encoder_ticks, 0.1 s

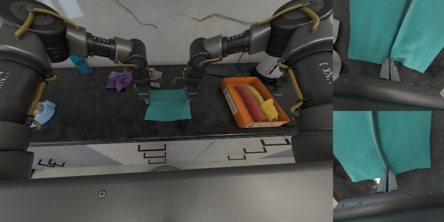R joints 105 17 -120 99 -62 10 82, 524 -149 16, 0 0 -100, 100 0 0, 3. L joints 105 7 -120 92 -61 13 84, 532 85 16, 0 0 -100, -100 0 0, 1. Torso joints 687. Base. Head -3 56. Camera 120 -4 520, 56 -3 -83, -5 -100 0
3241,2236,678,3179,1340,2162,2977,3,3237,2130,679,3099,1355,2200,3009,1,687,0,0,2048,2013,2686

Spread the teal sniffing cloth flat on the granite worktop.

3263,2240,690,3181,1323,2193,2979,5,3259,2135,693,3109,1339,2227,3012,0,687,0,0,2048,2013,2686
